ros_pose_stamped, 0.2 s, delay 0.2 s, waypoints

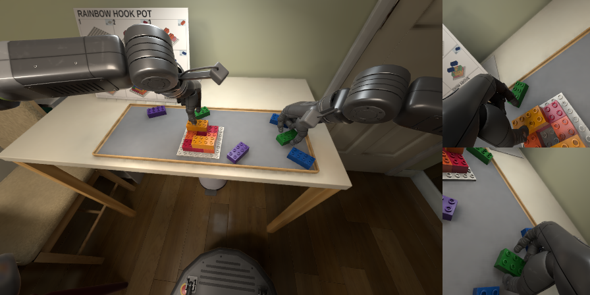R 524 -149 850, 0 0 -100, 87 50 0, 25, tips 15 19 124, 15 75 125, 6 43 74, -10 40 66, -21 39 60. L 538 127 901, 0 0 -100, -100 1 0, 23, tips 14 -21 124, 15 -73 125, 6 -45 64, -10 -42 57, -22 -41 52. Base. Head 6 39. Camera 197 9 1199, 60 8 -80, 11 -99 -3
right_pose: {position: {x: 0.5241, y: -0.1486, z: 0.8503}, orientation: {x: 0.501, y: 0.866, z: 0.000, w: 0.001}}
right_gripper: {position: 0.0247}
right_thumb: {thumb_x: 0.0151, thumb_y: 0.0194, thumb_z: 0.1240}
right_index: {index_x: 0.0148, index_y: 0.0748, index_z: 0.1251}
right_middle: {middle_x: 0.0062, middle_y: 0.0434, middle_z: 0.0742}
right_ring: {ring_x: -0.0096, ring_y: 0.0401, ring_z: 0.0656}
right_little: {little_x: -0.0214, little_y: 0.0390, little_z: 0.0597}
left_pose: {position: {x: 0.5377, y: 0.1274, z: 0.9012}, orientation: {x: -0.705, y: 0.709, z: -0.003, w: 0.000}}
left_gripper: {position: 0.0230}
left_thumb: {thumb_x: 0.0136, thumb_y: -0.0208, thumb_z: 0.1237}
left_index: {index_x: 0.0146, index_y: -0.0729, index_z: 0.1253}
left_middle: {middle_x: 0.0062, middle_y: -0.0447, middle_z: 0.0642}
left_ring: {ring_x: -0.0104, ring_y: -0.0417, ring_z: 0.0571}
left_little: {little_x: -0.0223, little_y: -0.0412, little_z: 0.0517}
base: {forward: 0.0000, left: 0.0000, turn_left: 0.000}
head: {pan: 0.109, tilt: 0.679}

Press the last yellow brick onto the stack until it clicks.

right_pose: {position: {x: 0.5244, y: -0.1485, z: 0.8496}, orientation: {x: 0.501, y: 0.865, z: -0.003, w: 0.000}}
right_gripper: {position: 0.0254}
right_thumb: {thumb_x: 0.0152, thumb_y: 0.0193, thumb_z: 0.1241}
right_index: {index_x: 0.0151, index_y: 0.0745, index_z: 0.1250}
right_middle: {middle_x: 0.0061, middle_y: 0.0436, middle_z: 0.0737}
right_ring: {ring_x: -0.0096, ring_y: 0.0401, ring_z: 0.0653}
right_little: {little_x: -0.0213, little_y: 0.0390, little_z: 0.0597}
left_pose: {position: {x: 0.5568, y: 0.1268, z: 0.8909}, orientation: {x: -0.705, y: 0.709, z: -0.002, w: 0.002}}
left_gripper: {position: 0.0234}
left_thumb: {thumb_x: 0.0153, thumb_y: -0.0195, thumb_z: 0.1247}
left_index: {index_x: 0.0146, index_y: -0.0740, index_z: 0.1253}
left_middle: {middle_x: 0.0062, middle_y: -0.0433, middle_z: 0.0731}
left_ring: {ring_x: -0.0104, ring_y: -0.0404, ring_z: 0.0639}
left_little: {little_x: -0.0212, little_y: -0.0398, little_z: 0.0567}
base: {forward: -0.0007, left: -0.0003, turn_left: 0.000}
head: {pan: 0.109, tilt: 0.677}
